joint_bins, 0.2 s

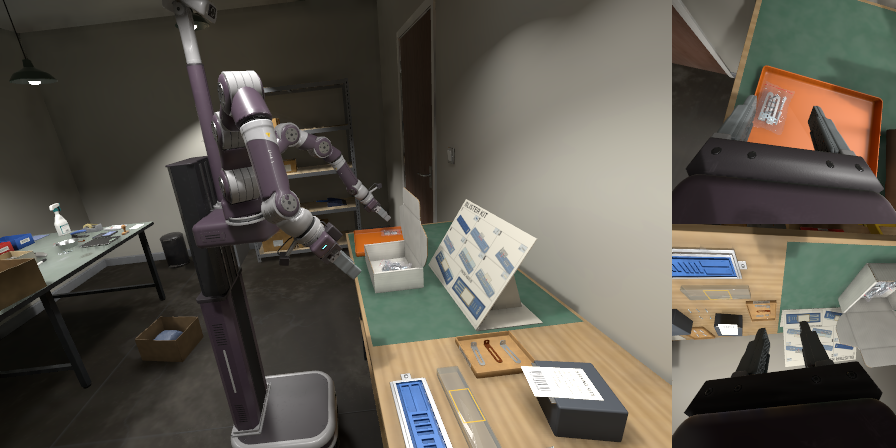R joints 61 16 34 107 -105 -38 37, 350 -440 275, 60 16 -79, -25 97 0, 44. L joints 30 49 55 46 111 19 46, 581 415 112, 65 3 -76, 4 -100 -1, 74. Torso joints 890. Base. Camera 332 -1122 618, 0 95 -32, 99 -3 -11

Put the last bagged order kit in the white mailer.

128 128 128 128 128 128 128 118 128 139 123 122 127 128 128 178 128 128 128 128
